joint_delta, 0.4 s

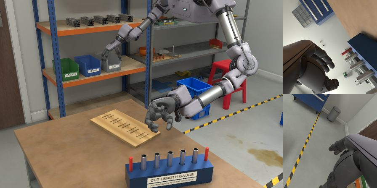R joints -45 59 116 14 -31 47, 322 -453 63, 0 0 -100, 100 0 0, 96, tips 15 -12 123, 26 105 124, 5 106 125, -16 106 122, -40 102 103. L joints -17 35 84 -79 -39 34, 435 595 154, 25 97 -5, -97 25 1, 25, tips 15 -27 124, 22 -67 126, 5 -67 125, -11 -40 65, -27 -37 59. Torso joints 471. Base. Camera 789 1317 631, -33 -85 -41, -94 35 2

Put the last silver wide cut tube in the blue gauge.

R501499500500499499500 L442519580545456463501t500500500i500500500m500500500r500500501l500500500 B500500500
